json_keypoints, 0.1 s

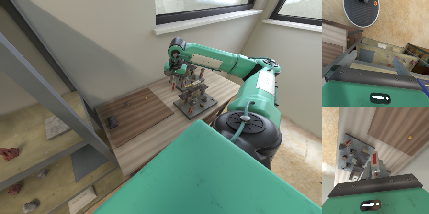R 472 -476 1089, 10 -15 -98, 86 52 1, 21. L 315 279 1222, 0 0 -100, 0 100 0, 110. Base. Head -41 48. Camera 113 -53 1478, 50 -44 -75, -66 -75 0
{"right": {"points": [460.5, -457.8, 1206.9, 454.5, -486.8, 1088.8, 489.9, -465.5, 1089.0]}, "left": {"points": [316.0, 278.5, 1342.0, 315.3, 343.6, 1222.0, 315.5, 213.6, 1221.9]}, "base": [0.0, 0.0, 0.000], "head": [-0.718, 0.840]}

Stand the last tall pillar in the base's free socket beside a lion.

{"right": {"points": [429.1, -497.1, 1210.1, 428.1, -520.9, 1092.0, 446.5, -512.3, 1091.9]}, "left": {"points": [316.1, 278.7, 1341.9, 315.4, 343.8, 1222.0, 315.6, 213.8, 1221.8]}}
